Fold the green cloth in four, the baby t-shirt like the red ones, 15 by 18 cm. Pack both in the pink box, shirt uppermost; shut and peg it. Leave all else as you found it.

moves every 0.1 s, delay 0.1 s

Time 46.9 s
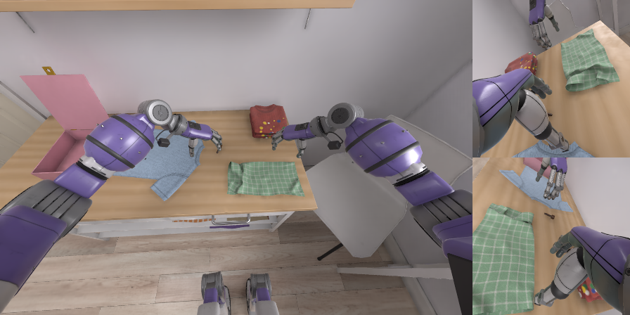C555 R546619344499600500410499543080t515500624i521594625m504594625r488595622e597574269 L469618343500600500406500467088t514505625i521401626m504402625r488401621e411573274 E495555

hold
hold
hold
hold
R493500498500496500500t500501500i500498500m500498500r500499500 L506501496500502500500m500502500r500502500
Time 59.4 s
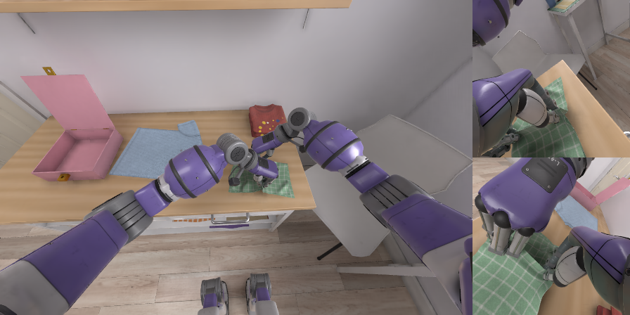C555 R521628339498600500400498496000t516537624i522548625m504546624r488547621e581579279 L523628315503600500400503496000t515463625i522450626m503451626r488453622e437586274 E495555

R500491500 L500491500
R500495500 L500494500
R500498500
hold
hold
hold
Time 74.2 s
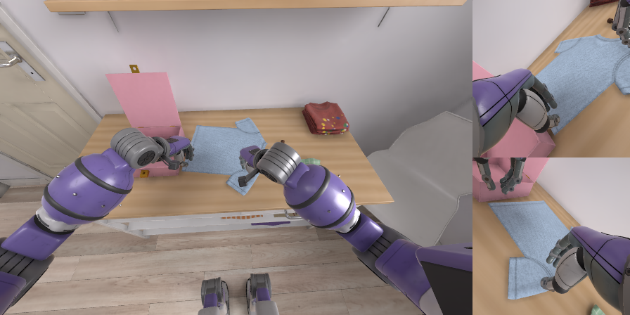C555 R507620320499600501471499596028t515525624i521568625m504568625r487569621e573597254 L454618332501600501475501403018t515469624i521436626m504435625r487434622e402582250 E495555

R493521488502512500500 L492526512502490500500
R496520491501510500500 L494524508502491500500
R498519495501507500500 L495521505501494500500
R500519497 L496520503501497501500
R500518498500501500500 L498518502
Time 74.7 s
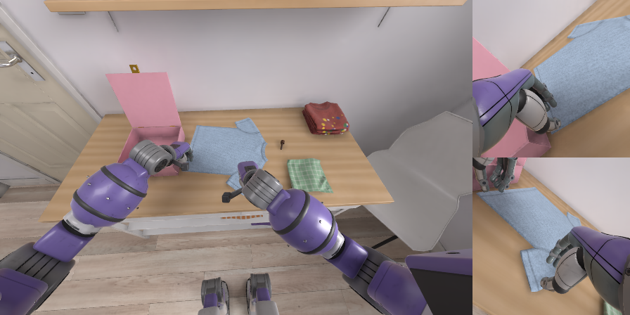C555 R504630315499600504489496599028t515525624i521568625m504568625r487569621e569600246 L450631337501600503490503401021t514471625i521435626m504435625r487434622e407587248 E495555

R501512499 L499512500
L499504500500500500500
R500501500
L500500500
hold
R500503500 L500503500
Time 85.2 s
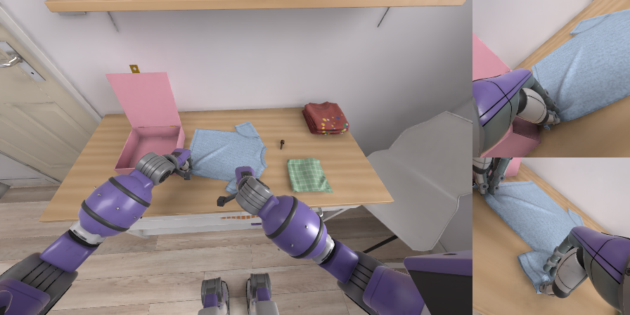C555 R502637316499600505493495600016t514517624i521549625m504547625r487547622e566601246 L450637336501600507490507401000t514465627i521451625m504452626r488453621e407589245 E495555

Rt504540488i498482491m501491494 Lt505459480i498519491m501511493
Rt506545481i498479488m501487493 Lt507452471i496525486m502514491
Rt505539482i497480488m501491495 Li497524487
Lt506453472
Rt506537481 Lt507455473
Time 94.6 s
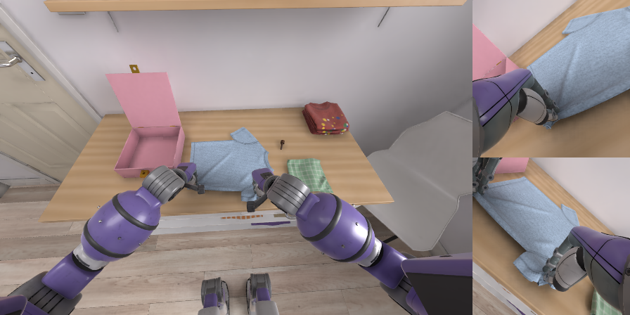C555 R517629309500600495479505598000t515535623i521546624m505544623r487547622e583594245 L459634317500600495502495400000t513459625i521451625m502451626r488453621e411593237 E495555

R499489509496500499500 L500498503496500500500
R499490510496500499500 L500499503496500500500
R500490511496500500500 L500499502496500500500
R500490513495500500500 L499499503495500499500
R499490515494500500500 L499499504494500499500
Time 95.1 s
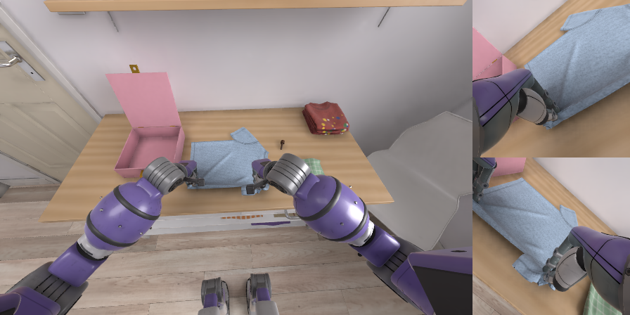C555 R517623314501599487479513597000t515535623i521546624m505544623r487547622e580594254 L459633318501599487502487401000t513458625i521451625m502451626r488453621e412592242 E495555

R498491518494500499500 L499499505494500500500
R499491520494500499500 L499499506494500500500
R499492520494500499500 L500500505494500500500
R499494521494500500500 L500499505494500500500
R498496521494500500500 L500499505494500500500
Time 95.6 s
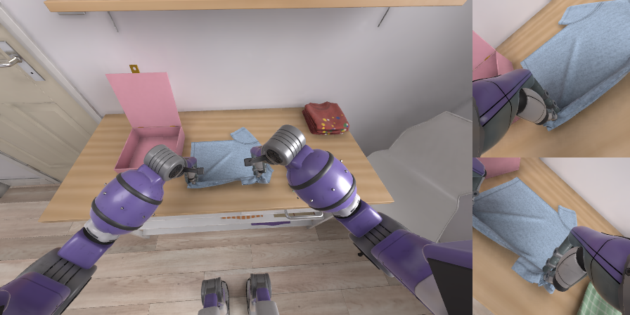C555 R516619323502597476479524595000t515535623i521546624m505544623r487547622e574592265 L459632320502597476502476403000t513457624i521451625m502450627r488453621e414592248 E495555

R499499522494500499500 L499501505493500499500
R499502521494500499500 L499501506493500499500
R499505521494500500500 L499501505493500499500
R498507520495500500500 L500501505493500500500
R498509520495500500500 L500501505493500500500
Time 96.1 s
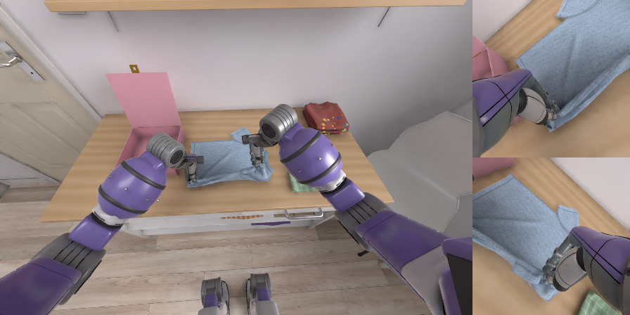C555 R515620334503594465479535591000t515535623i521546624m505544624r487547622e568589275 L458633322503593464502464407000t512456624i521451625m502450627r488453621e417591255 E495555

R498510518495500499500 L500501505493500500500
R499510516495500499500 L499502504494500499500
R499510515496500500500 L500502503494500499500
R500510513497500500500 L500501503494500500500
R500510511497501500500 L500501503495500500500
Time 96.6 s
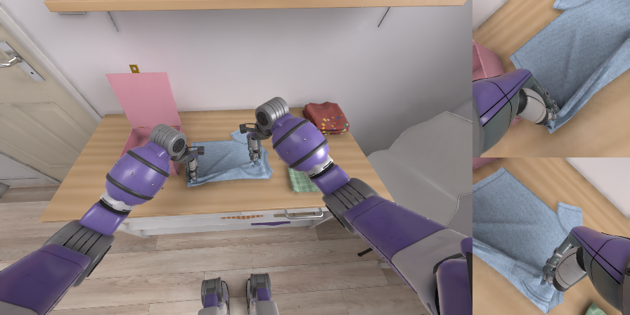C555 R515626342503590457479543588000t515535622i521546624m505544624r487547622e562586282 L458633324503588453501453412000t512456624i521451625m502450627r488453621e420589260 E495555

R499510510497500499500 L500501503495500500500
R499510509497500499500 L499501503495500499500
R499510509498500500500 L499502503495500500500t509460475
R500511507498500500500 L499502503496500500500
R500511507498500500500 L500501502496500500500
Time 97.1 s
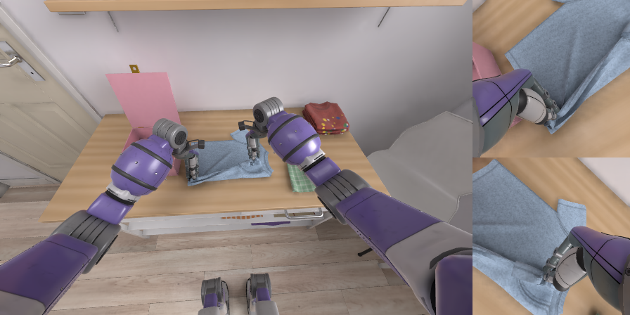C555 R514631346504588452480548585000t515535622i521546624m505544624r487547622e558583286 L458634325504584446501446416000t512456624i521451625m502450627r488453621e422588265 E495555

R500510506498500500500 L500501502496500500500
R500506504
hold
hold
hold
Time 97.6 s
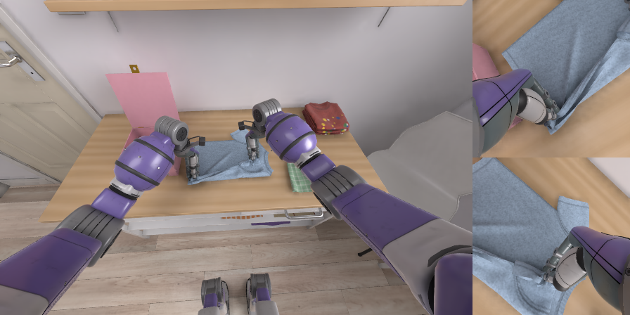C555 R514633348503587450479549585000t515535622i521546624m505544624r487547622e556582287 L458634326504582443501443418000t512456624i521451625m502450627r488453621e423587266 E495555

hold
hold
hold
R500500501
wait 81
Rt505533484i497479488m501493495r500501500 Lt508463478i497522488m503514491r500498501
Rt503519493i499496497m500504499r499509501 Lt505482491i499506497m502502496r499491501
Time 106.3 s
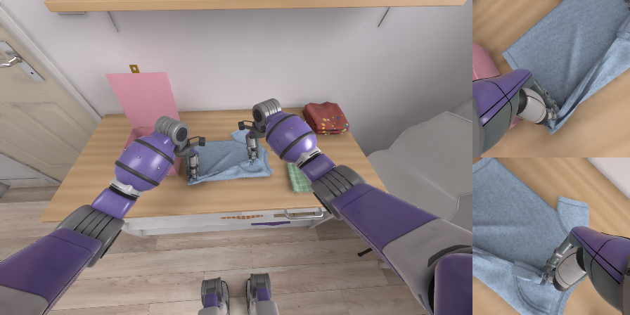C555 R514633348503587450479549585000t515535622i521547624m505544624r487547622e556582287 L458634326504582443501443418000t512456624i521451625m502450627r488453621e423587266 E495555

R501499500t501497501i500514501m500520503r499516501 L500499500t503508499i500487501m501487500r499483501
Rt501488502i500520501m500519502r500519501 Lt502520501i499481500m501485499r500482500
R500499500t501484503i499520500m501516501r501511499 Lt503523501i499480499m501484498
Rt500489502i500512500m500510500r501508499 Lt501516501i499488499m501491499r501492499
Rt500496500i500504500 Lt500505500i500497500
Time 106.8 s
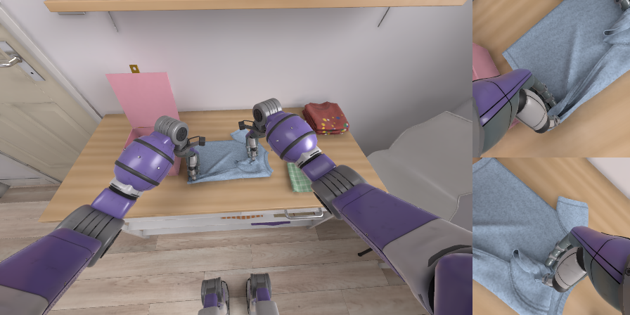C555 R514633348504587450480549585026t515525625i521568625m504565625r487566622e556582287 L458634326504582443501443418028t515474624i521431625m504432625r487433622e423587266 E495555

Lr500498500
Ri500499500
Lm499500500
Lm499501500
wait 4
R500500502503500500500 L500500503503500500500
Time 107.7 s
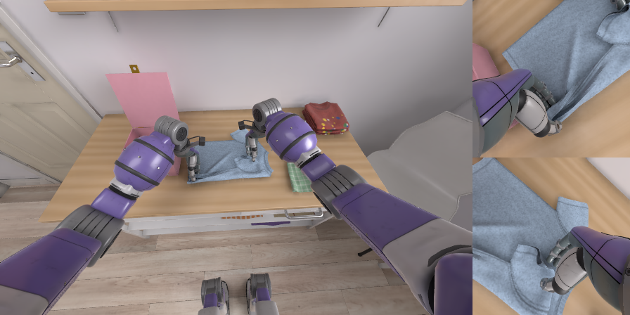C555 R514633348504587450479549585031t515524624i521569625m504570626r488570622e556582287 L458634326504582443501443418030t515476624i521431625m504431625r488430622e423587266 E495555

R500500505506500500500 L500499505507500500500
R500500506509500500500 L499499507510500500500e492501493
R499500507510500501500 L499500508511500501500
R499501509511500501500 L499500510511500501500
R499500512511500501500 L499499512512500501500
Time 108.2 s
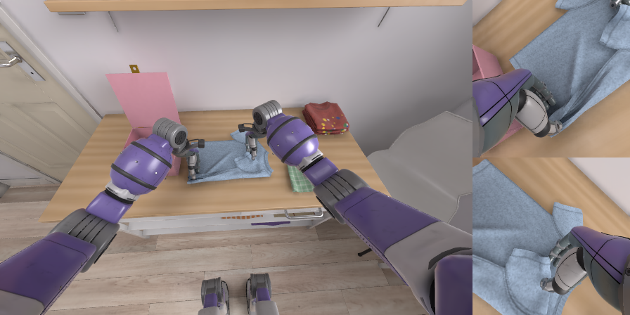C555 R514633351503592462479538590031t515524624i521569625m504570626r488570622e558584284 L458634329503589455501455411030t515476624i521431625m504431625r488430622e420588263 E495555

R499500514512500501500 L499499515513500501500
R499500517513500501500 L499499517514500501500
R499500518514500501500 L499500518514500501500
R499499518514500501500 L499499517514500501500
R499497516511500501500 L499497514512500500500
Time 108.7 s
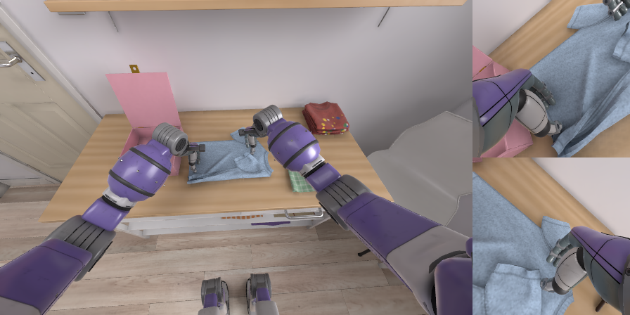C555 R513633361502599484479516596031t515524624i521569625m504570626r488570622e560586282 L457634339501597477502477403030t515476624i521431625m504431625r488430622e419589260 E495555

R499494514507500501500 L498494512509500500500
R498490512505500501500 L498490510508500501500
R499487510504500500500 L498487509507500501500
R500485508504500500500 L499485506506500500500
R500484507504500500500 L499485505505499500500
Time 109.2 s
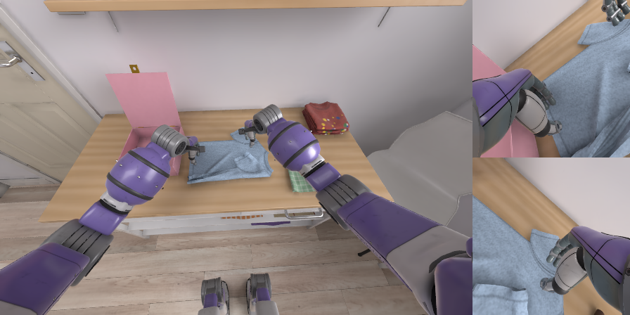C555 R513629367501600496478505598031t515524624i521569625m504570626r488570622e559585283 L456629345500600493502493400030t515476624i521431625m504431625r488430622e418589259 E495555

R499484506503500501500e504495504 L499485503505499500500
R499486504502500501500 L499486502505500501500
R500492502501500500500 L500491501
hold
hold
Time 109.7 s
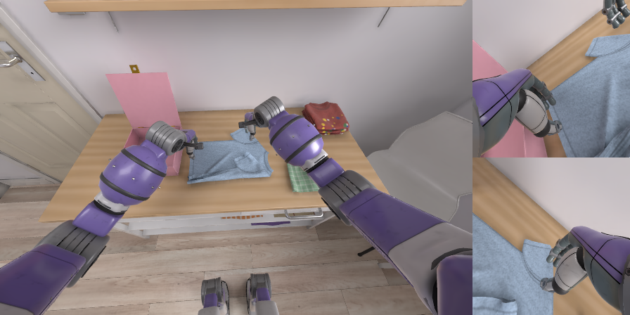C555 R513623370500600500478500598031t515524624i521569625m504570626r488570622e560583285 L456623347500600500502500400030t515476624i521431625m504431625r488430622e417588259 E495555

R500500500
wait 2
L501499492500499500500t500506500i500494500m500493500r500494500
L503498484500498500500t500511500i500488500m500488500r500488500
L504498478500497500500t500514500i500486500m500486500r500487500
L504498476500496500500i500491500r500491500
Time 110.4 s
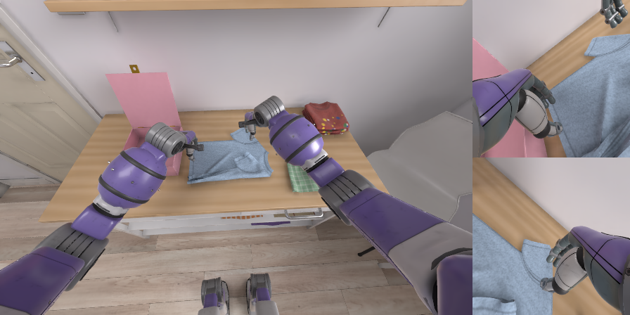C555 R513623370500600500478500598031t515524624i521569625m504570626r488570622e560583285 L457622342500600500504500400046t515483624i521422625m504422625r488422622e416590255 E495555

L505498474500496500500t500505500e495505485
L505499472500496500500
L505500469499495499500
L505501469499495498500
L505504470500495498500
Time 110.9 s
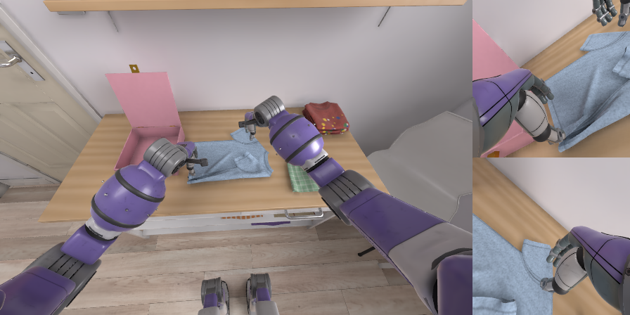C555 R513622370500600500478500598031t515524624i521569625m504570626r488570622e560583285 L459621328501600500512500401060t515491624i521416625m503416625r488416622e415593246 E495555

L504507471500496498500
L503510473500496497500
L503511476500497497500
L503511480500497498500
L502511483500497498500
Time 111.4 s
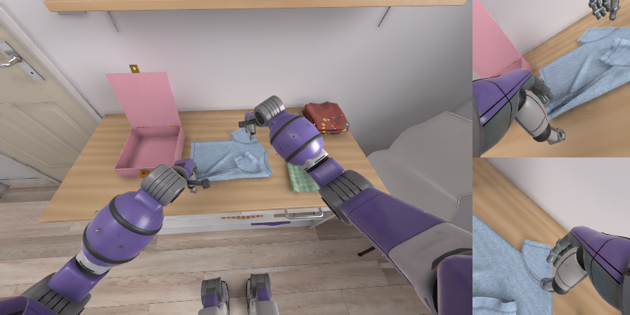C555 R513622370500600500478500598031t515524624i521569625m504570626r488570622e560583285 L461626314505600501519500402060t515491624i521416625m503416625r488416622e414595233 E495555

L501512490e497499489
L500513498
L500513503
L500511504
L499509507
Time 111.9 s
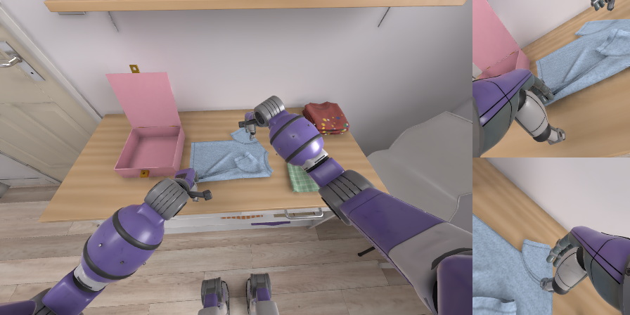C555 R513622370500600500479500598031t515524624i521569625m504570626r488570622e560583285 L462632311507600501521500402060t515491624i521416625m503416625r488416622e414595230 E495555

L499507511
L499505513
L498503513
L498501513
L498500513
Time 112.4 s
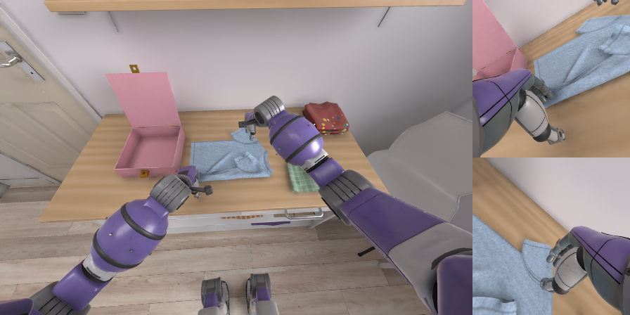C555 R513622370500600500479500598031t515524624i521569625m504570626r488570622e560583285 L461635317507600501521500402060t515491624i521416625m503416625r488416622e415596234 E495555

L498500513
L498500513
L498500513
L498499513
L498493512
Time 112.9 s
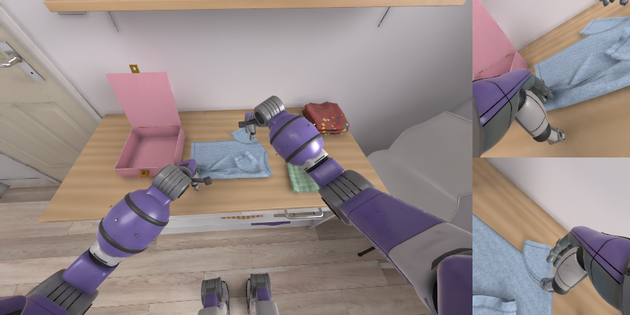C555 R513622370500600500479500598031t515524624i521569625m504570626r488570622e560583285 L460635323507600501521500402060t515491624i521416625m503416625r488416622e417596239 E495555

L499486512500501500500
L499483512500503501500
L499483513500505503500
L499484514500506503500
L499484515500506503500e496491520
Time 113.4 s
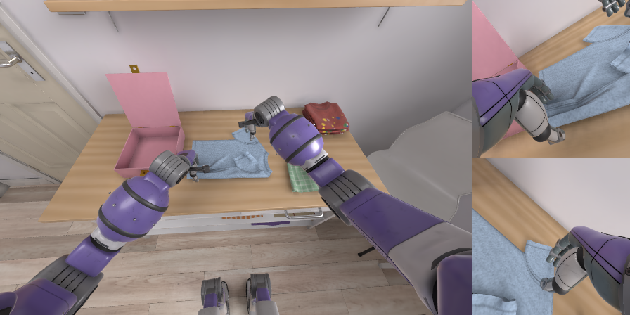C555 R513622370500600500479500598031t515524624i521569625m504570626r488570622e560583285 L459628330504600501517500401060t515491624i521416625m503416625r488416622e416593246 E495555

L499485517499506503500
L499487516499506503500
R500500500 L500491510
hold
L500499500
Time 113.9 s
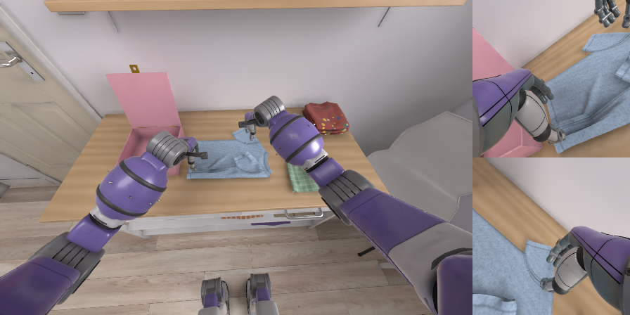C555 R513622370500600500479500598031t515524624i521569625m504570626r488570622e560583285 L459622337500600500508500400060t515491624i521416625m503416625r488416622e416590254 E495555

hold
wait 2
R499500503501501500500t500494500i500506500m500506500r500506500 L498500507501501500500t500493500i500505500m501506500r500505500
R498500507501503500500t500493500i500508500m500507500r500508500 L497501514i500511500m501511500r500510500
R497501509501503500500 L497501518501501500500m500505500r500505500
R496501509501503500500i500503500 L497501518t500496500i500505500m500505500r500505500
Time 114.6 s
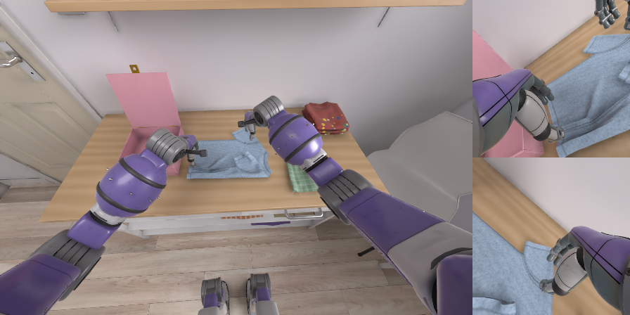C555 R512622372500600501481499598042t515519624i521575625m504575626r488576622e558583286 L458622340500600501507501400047t515485624i521423626m504424625r488422622e416590256 E495555

R497502509501503500500 L497501519501501500500t500496500i500502500r500503500
R496503510501504500500 L496502519501501500500
R496504512501505500500 L496503520502501500500i500502500
R496505512501505500500 L496504521502501500500t501492499i500505499m500503499
R496505511502505500500 L497505522502501500500t500499500i500501500m500501500
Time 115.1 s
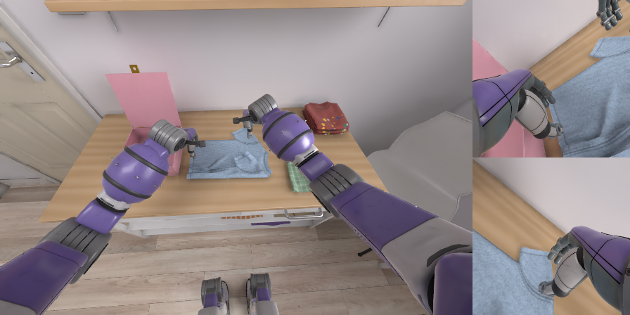C555 R510624377500600502488498599045t515517624i521577625m504577626r488577622e553581289 L456623351500600503505502400039t515481624i521428626m504426625r488426622e419588262 E495555

R496506511502505500500 L496506522502502500500i500498500
R496507512502505500500 L496507521
R497508512502504500500 L496507520502501500500m500499500
R496509511501503501500 L497508519
R497509510501502500500 L497510517
